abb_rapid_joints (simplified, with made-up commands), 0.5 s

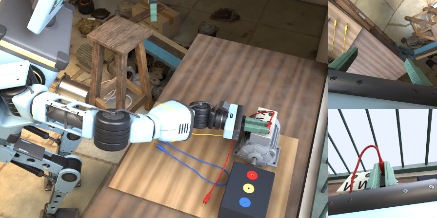R joints 133 38 -118 72 -2 -53 -65, 827 -389 185, 94 -35 0, -35 -94 0, 11. L joints 160 15 -91 73 -60 107 -118, 518 67 345, 0 0 -100, 0 100 0, 110. Torso joints 266. Base. Camera 437 -1160 1096, 7 69 -72, 99 -10 0
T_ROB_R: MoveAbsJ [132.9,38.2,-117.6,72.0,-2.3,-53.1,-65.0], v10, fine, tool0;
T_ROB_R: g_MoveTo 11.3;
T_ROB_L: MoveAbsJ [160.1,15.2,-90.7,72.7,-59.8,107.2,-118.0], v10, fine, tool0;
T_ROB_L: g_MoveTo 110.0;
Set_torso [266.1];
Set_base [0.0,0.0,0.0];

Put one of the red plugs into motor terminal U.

T_ROB_R: MoveAbsJ [133.0,38.2,-117.5,71.9,-1.9,-52.9,-65.3], v10, fine, tool0;
T_ROB_R: g_MoveTo 30.3;
T_ROB_L: MoveAbsJ [160.1,15.2,-90.7,72.7,-59.8,107.1,-118.0], v10, fine, tool0;
